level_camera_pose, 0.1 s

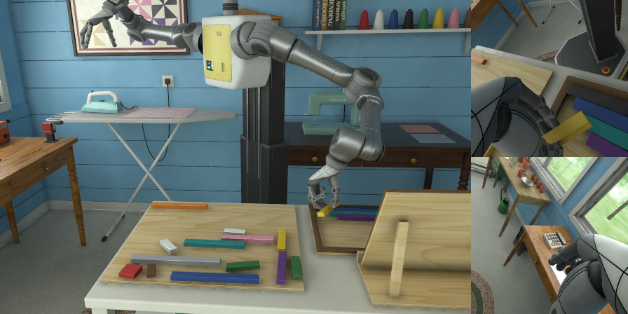R -570 57 1717, 0 100 0, -84 0 -54, 104, tips 9 -10 133, 25 112 135, 7 113 135, -11 113 131. L 284 540 1133, 20 97 -15, 78 -25 -58, 19, tips 16 -33 134, 26 -68 136, 6 -69 135, -11 -45 65. Base. Camera 604, -1 31 95, 100 2 0
R357514679500600500416500446104t500500500i500500500m500500500r500500500 L571635533520597485578475442019t500500500i500500500m500500500r500500500 B500500500

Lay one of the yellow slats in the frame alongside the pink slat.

L582635528526596486585471457004t500496499i500502500m500501500
